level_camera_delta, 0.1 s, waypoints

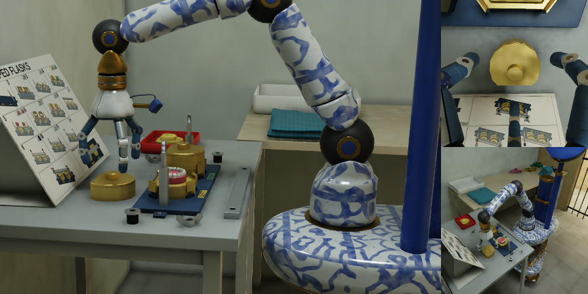R -217 341 1281, 1 100 0, -59 1 -81, 105, tips 0 -61 147, 53 31 147, -52 30 147. Base. Camera 420, 0 24 97, 100 -2 0

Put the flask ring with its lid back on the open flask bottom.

R499528499500501501501t500501500i500500500m500500500 B500500500
